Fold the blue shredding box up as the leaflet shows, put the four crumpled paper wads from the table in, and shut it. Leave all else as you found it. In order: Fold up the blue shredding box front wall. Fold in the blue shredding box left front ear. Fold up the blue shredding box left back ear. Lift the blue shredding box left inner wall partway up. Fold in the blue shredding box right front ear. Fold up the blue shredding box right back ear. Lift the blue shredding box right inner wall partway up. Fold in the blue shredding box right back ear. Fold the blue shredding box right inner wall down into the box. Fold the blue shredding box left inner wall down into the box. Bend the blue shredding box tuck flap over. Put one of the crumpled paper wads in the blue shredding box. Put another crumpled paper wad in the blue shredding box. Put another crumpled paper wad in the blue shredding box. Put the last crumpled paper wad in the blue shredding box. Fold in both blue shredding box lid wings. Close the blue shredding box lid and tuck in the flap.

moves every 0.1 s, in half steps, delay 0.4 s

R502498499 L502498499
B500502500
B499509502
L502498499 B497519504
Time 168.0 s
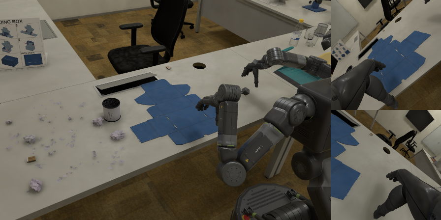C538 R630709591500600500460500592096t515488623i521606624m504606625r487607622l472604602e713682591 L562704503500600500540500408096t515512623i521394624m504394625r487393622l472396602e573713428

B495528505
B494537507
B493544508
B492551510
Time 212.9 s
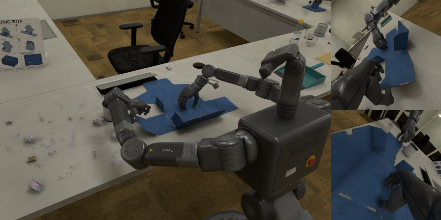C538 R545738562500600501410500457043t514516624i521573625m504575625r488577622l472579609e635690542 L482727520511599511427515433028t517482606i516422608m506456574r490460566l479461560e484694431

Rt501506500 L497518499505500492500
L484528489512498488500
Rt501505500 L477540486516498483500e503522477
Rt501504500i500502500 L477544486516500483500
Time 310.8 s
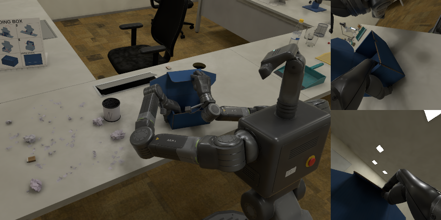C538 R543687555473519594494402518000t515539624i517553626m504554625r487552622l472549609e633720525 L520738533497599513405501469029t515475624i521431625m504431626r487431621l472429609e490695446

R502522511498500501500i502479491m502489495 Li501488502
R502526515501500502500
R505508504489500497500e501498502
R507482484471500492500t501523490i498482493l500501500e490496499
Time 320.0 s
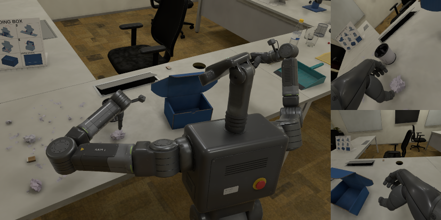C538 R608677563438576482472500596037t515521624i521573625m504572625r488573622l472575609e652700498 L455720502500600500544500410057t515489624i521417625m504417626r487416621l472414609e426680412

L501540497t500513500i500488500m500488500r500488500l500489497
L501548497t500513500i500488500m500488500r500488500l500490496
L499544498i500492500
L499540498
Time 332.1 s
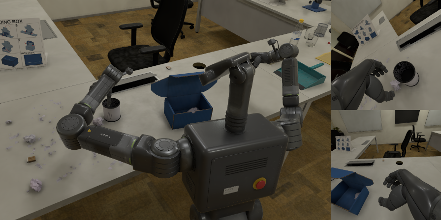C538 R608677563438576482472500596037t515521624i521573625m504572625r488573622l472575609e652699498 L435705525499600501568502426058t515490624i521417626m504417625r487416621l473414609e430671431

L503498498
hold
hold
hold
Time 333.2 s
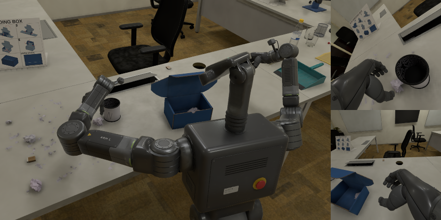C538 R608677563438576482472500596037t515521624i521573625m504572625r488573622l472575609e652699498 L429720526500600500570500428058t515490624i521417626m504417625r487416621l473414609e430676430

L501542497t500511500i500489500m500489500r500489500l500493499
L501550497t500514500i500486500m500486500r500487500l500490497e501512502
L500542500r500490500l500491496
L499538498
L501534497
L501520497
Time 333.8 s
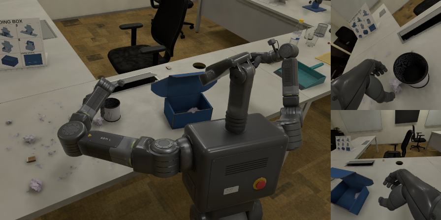C538 R608677563438576482472500596037t515521624i521573625m504572625r488573622l472575609e652699498 L429724526500600500570500428068t515495624i521411626m504412625r487411622l473410609e430678430

hold
hold
hold
L501512497t500494500i500504500m500506500r500506500l499507502
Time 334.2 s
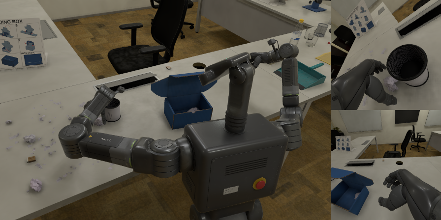C538 R608677563438576482472500596037t515521624i521573625m504572625r488573622l472575609e652700498 L429733526500600500570500428088t515505624i521402626m504402625r487401622l473405607e430681430

L501526497t500489500i500510500m500511500r500511500l499512502
L501524497t500488500i500510500m500512500r500512500l499513501
L500510500t500489500i500510500m500512500r500512500l500509499
Lt500489500i500510500m500512500r500512500l500510500
L501500497t500490500i500510500m500512500r500512500l500513500
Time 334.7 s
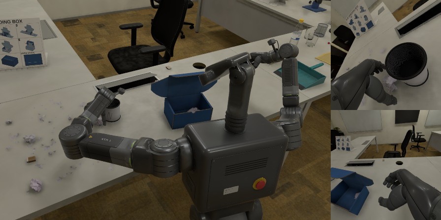C538 R608677563438576482472500596037t515521624i521573625m504572625r488573622l472575609e652700498 L429735526500600500570500428085t515503624i521403626m504403625r487402622l473407608e430681430

Lt500490500i500511500m500512500r500512500l500512500
Lt500490500i500512500m500512500r500512500l500505500
Lt500490500i500514500m500511500r500511500l500503500
Lt500489500i500507500m500506500r500505500
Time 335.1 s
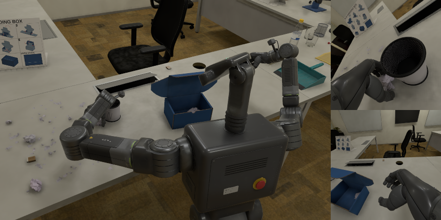C538 R608677563438576482472500596037t515521624i521573625m504572625r488573622l472575609e652700498 L429738526500600500570500428056t515489625i521417626m504419625r487418622l473423609e431683430

Lt500498499i500503499m500502499r500505500l500503500
Lt500492498i500505499m500504499r500508500l500506500
Lt500488497i500508498m501506499r501509499l500506500
Lt500485497i500509498m501506499
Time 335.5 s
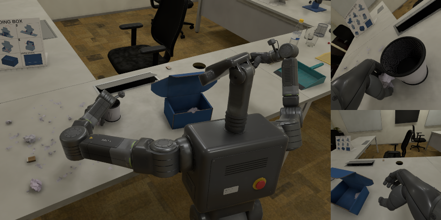C538 R608677563438576482472500596037t515521624i521573625m504572625r488573622l472575609e652700498 L429739526500600500570500428032t515479625i521431626m504432626r487433622l472433609e431683430

hold
Ll500501500
Li499504499m500504499r500502500l500501500
Lt501492498l500502500
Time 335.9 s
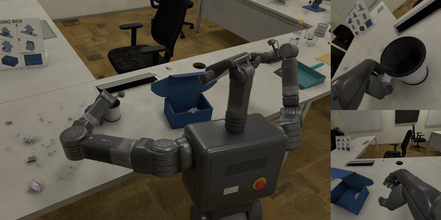C538 R608677563438576482472500596037t515521624i521573625m504572625r488573622l472575609e652700498 L429739526500600500570500428022t516474624i521438625m504436626r487441622l472439609e431683430

hold
Lt500494499
Lt500495499i500503500r500501500
L500496500t500496499i500502500l500501500
L500486500t500497500
L501470497t500498500r500501500
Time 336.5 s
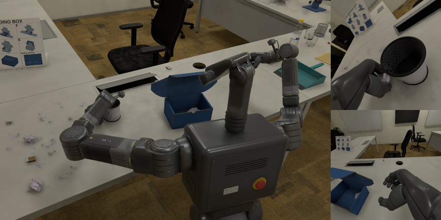C538 R608677563438576482472500596037t515521624i521573625m504572625r488573622l472575609e652700498 L429739526500600500570500428012t515468624i521441624m504440625r488445621l472443609e431683430

L501440497t500499500i500501500m500502500l500501500
L501414497r500501500
L502396499e497460507
L502396499t500499500r500501500l501501500e498458508
L502428499
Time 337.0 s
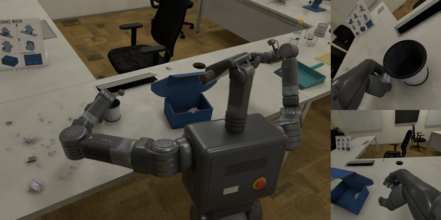C538 R608677563438576482472500596037t515521624i521573625m504572625r488573622l472575609e652700498 L429735526500600500570500428013t515469624i521442625m504440625r488446621l472444609e431682430

hold
Lm500502500
hold
L499498498
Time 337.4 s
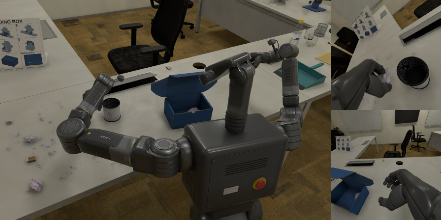C538 R608677563438576482472500596037t515521624i521573625m504572625r488573622l472575609e652700498 L429714526500600501570500428014t515470624i521442625m504441626r488447621l472445609e430675430

Lr500501500l500501500
L512480497
L533448496501504502500
L564440494504508502500
L592464489507512503500
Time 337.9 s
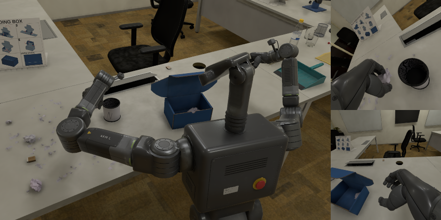C538 R608677563438576482472500596037t515521624i521573625m504572625r488573622l472575609e652700498 L429713526500600500570500428014t515470625i521442625m504441626r488447621l473445609e430674430

L608488488508516505500
L612498488508516505500e509500518
L615498489507516503500
L615498489507516503500
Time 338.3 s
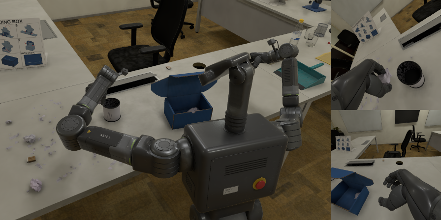C538 R608677563438576482472500596037t515521624i521573625m504572625r488573622l472575609e652700498 L435706526499600502568502427014t515470625i521442625m504441626r488448621l473446609e430671431

L612500488507516503500
L612498488508516505500
L612498488508514505500e527500552
L612498488507514503500e535498558
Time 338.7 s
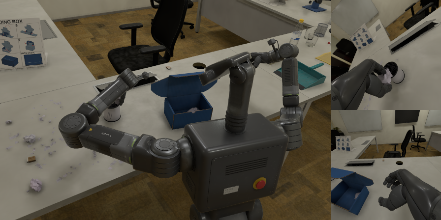C538 R608677563438576482472500596037t515521624i521573625m504572625r488573622l472575609e652699498 L459704524496600507559508420014t515470625i521442625m504441626r488448621l473446609e431672434

L612498492507516503500e544502565
L612500500508516505500e553504568
L611504510508514505500e562504572
L609502521509514504500e569504571
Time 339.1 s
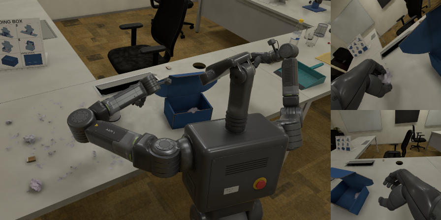C538 R608677563438576482472500596037t515521624i521573625m504572625r488573622l472575609e652699498 L482704522494599513549515414014t515470625i521442625m504441626r488448621l473446609e436673444

L606504529509512504500e578506570
L604504537509512504500e581504563
L594510543507510503500e579504553
L580522547500510500500e573510542
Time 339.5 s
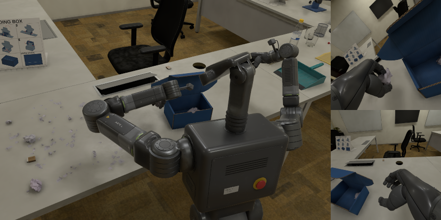C538 R608677563438576482472500596037t515521624i521573625m504572625r488573622l472575609e652699498 L506705522493598519539521410014t515470625i521442625m504441626r488448621l473446609e447673458

L553540549489508497500
L517558551477504493500
L493570542472500489500i500501500
L487574524475500490500
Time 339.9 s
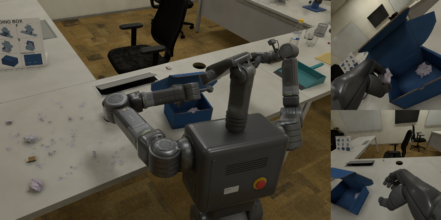C538 R608677563438576482472500596037t515521624i521573625m504572625r488573622l472575609e652699498 L528706530491596525531527409014t515470625i521442625m504441626r488448621l473446609e464674471

L491572512479500492500m500502499e508530498
L496564505485500495500e508526498
L498556501e505524497
L499550498497500499500
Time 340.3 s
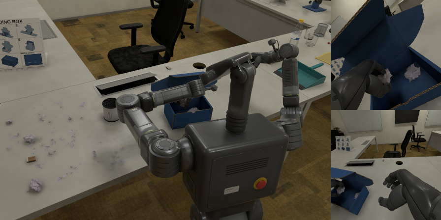C538 R608677563438576482472500596037t515521624i521573625m504572625r488573622l472575609e652700498 L535718540496599512529513405014t515470625i521442625m504441626r488448621l473446609e472679475

L498534497
L498516497
hold
hold
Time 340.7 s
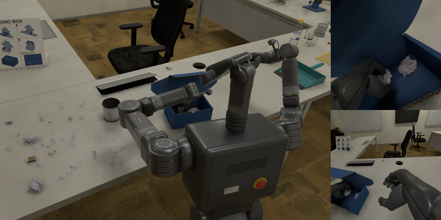C538 R608677563438576482472500596037t515521624i521573625m504572625r488573622l472575609e652700498 L534732542500600500529500404014t515471625i521442625m504442626r488448621l473446609e474685475

hold
hold
hold
L496496498
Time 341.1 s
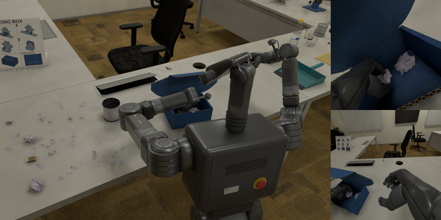C538 R608677563438576482472500596037t515521624i521573625m504572625r488573622l472575609e652700498 L534737542500600500529500404014t515471625i521442625m504442626r488448621l473446609e474688474

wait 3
L499496498t500499500i501499501m500499500r499497501l499497501
L499494498t500507500i501489501m499490501r499486502l497486502
Lt500516500i500479500m500482500r499475501l498476501
L499494498t500518499i500480499m500479499r500474499l501475499
L499494498i500485499m500485499l502483498
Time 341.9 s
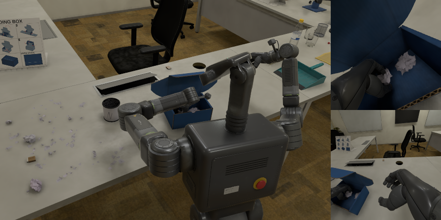C538 R608677563438576482472500596037t515521624i521573625m504572625r488573622l472575609e652700498 L533737542500600500529500404014t515471625i521442625m504441626r488448621l473446609e474688474

L499486498t500506500r501491499l502490498
L500454496505500501500m500497500
L500418493511500503500
L504398484520500506500e489452505
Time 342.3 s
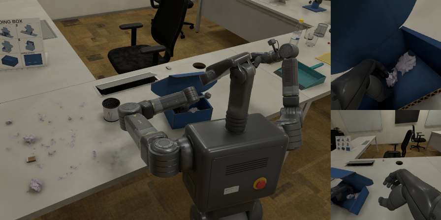C538 R608677563438576482472500596037t515521624i521573625m504572625r488573622l472575609e652700498 L533736542500600500529500404050t515486624i521421626m504422625r487422622l471421610e474687474

L504400472529500508500e487452501
L499408456531498509500e482460497
L486424443529498508500
L452450440516494504500
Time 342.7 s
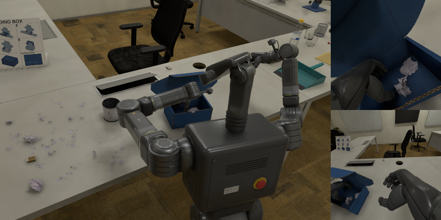C538 R608677563438576482472500596037t515521624i521573625m504572625r488573622l472575609e652700498 L534725541498600505529506404058t515490625i521417625m504417625r488416622l473414609e473684475

L417472448502490499500
L396488453492488495500e420494446
L394494457491488496500e420492438
L393494459491488496500e424494434
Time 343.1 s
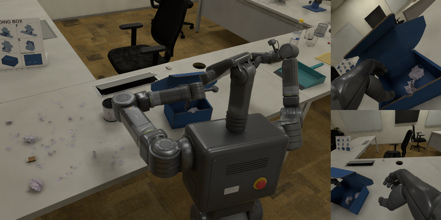C538 R608677563438576482472500596037t515521624i521573625m504572625r488573622l472575609e652700498 L532707533492596526529527408058t515490625i521416625m504417625r488416622l473414609e468675474

L396496463491488496500e431498429
L391498468491490496500e432498419
L392500472493492497500e439498415
L391502475496492498500e444498412
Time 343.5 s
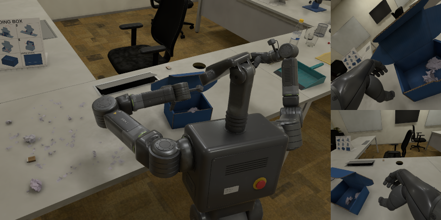C538 R608677563438576482472500596037t515521624i521573625m504572625r488573622l472575609e652700498 L511705523493597522537523410058t515490625i521416625m504417625r488416622l473414609e452674463

L389502476496490498500e451498412
L388502477496490498500e458496411
L388504477497492499500e466496413
L390504478497492499500e473496418
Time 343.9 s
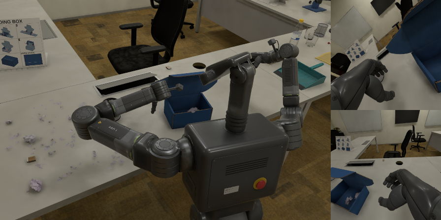C538 R608677563438576482472500596037t515521624i521573625m504572625r488573622l472575609e652699498 L489705517494598516544517412058t515490625i521416625m504417625r488416622l473414609e438673446

L390502478496492498500e479494424
L390502478496492498500e484494428
L390502478496490498500e488494435
L392502477497490499500
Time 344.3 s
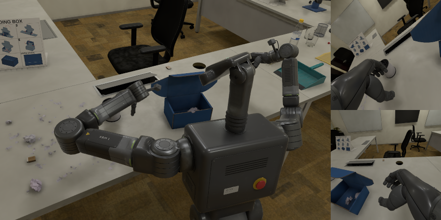C538 R608677563438576482472500596037t515521624i521573625m504572625r488573622l472575609e652700498 L466706512494599514550515414058t515490625i521416625m504417625r488416622l473414609e429673428

L392504477497492499500
L392502477496492498500
L393502478496492498500
L391502479497492499500
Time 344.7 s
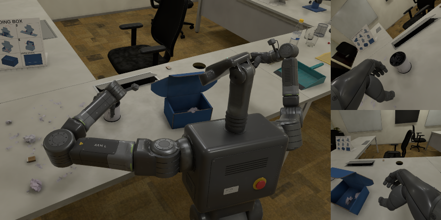C538 R608677563438576482472500596037t515521624i521573625m504572625r488573622l472575609e652699498 L443707508495599510555511418058t515490625i521416625m504417625r488416622l473414609e425671412

L390502478497492499500
L392502477497490499500
L392502477499490498500
L392502477496492498500
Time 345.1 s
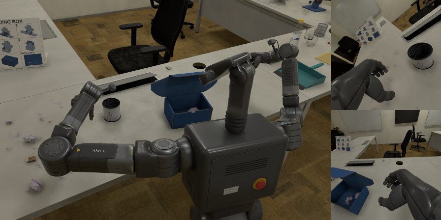C538 R608677563438576482472500596037t515521624i521573625m504572625r488573622l472575609e652699498 L419708503497600507560508420058t515490625i521416625m504417625r488416622l473414609e424671403

L393502478496492498500e500496512
L393502478497492499500e499496522
L391500479497490499500e502498529
L392504477497490499500
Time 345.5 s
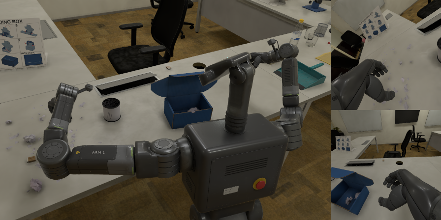C538 R608677563438576482472500596037t515521624i521573625m504572625r488573622l472575609e652699498 L396709499498600505565505424058t515490625i521416625m504417625r488416622l473414609e424670400

L396510479497492499500
L416536481497494499500
L443556488498494501500
L473544493
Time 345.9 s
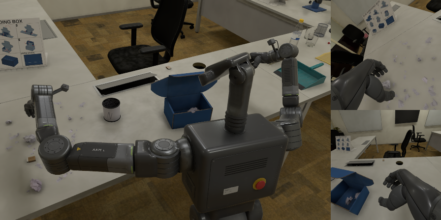C538 R608677563438577482472500596037t515521624i521573625m504572625r488573622l472575609e652700498 L374710494500600502570501428058t515490625i521416625m504417625r488416622l473414609e424670404

L492516498
hold
hold
hold
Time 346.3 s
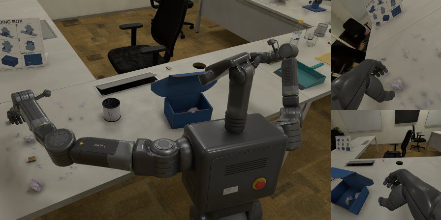C538 R608677563438577482472500596037t515521624i521573625m504572625r488573622l472575609e652700498 L357719491501600500573500432058t515490625i521416625m504417625r488416622l473414609e425672414

hold
L504498500
hold
L504496500
hold
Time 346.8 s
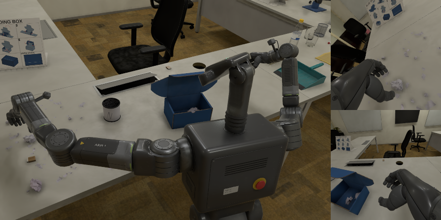C538 R608677563438577482472500596037t515521624i521573625m504572625r488573622l472575609e652700498 L357720491500600500573500432058t515490625i521416625m504417625r488416622l473414609e426673415

hold
hold
L503518498t500505500i500495500m500494500r500494500l500498501
L503540498t500511500i500489500m500489500r500489500l500493499
L501548497t500514500i500486500m500486500r500487500l500491497
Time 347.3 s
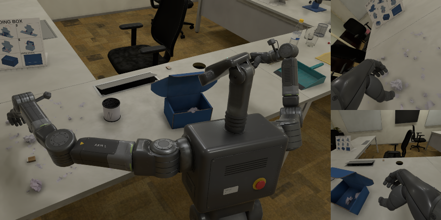C538 R608677563438577482472500596037t515521624i521573625m504572625r488573622l472575609e652700498 L357720491500600500573500432058t515490625i521416625m504417625r488416622l473414609e426673415

L500544500r500491500l500491496
L502538499r500495500
L503532498
L502516499
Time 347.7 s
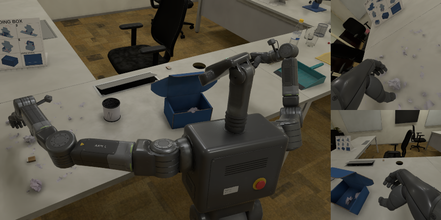C538 R608677563438577482472500596037t515521624i521573625m504572625r488573622l472575609e652700498 L358725491500600500573500432074t515497625i521408625m504409625r488408622l472409608e426675414

L502504499
hold
hold
hold
